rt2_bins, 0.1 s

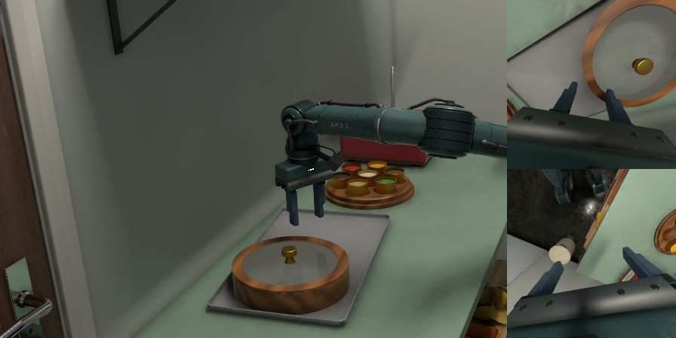R 415 31 290, 0 0 -100, 0 100 0, 110. L 202 694 111, 1 0 -100, -31 95 0, 51. Base. Camera -1095 1052 705, 92 -18 -34, -22 -97 -8

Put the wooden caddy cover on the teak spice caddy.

0 128 128 128 128 128 128 0 114 139 128 128 128 128 136 128 128 128
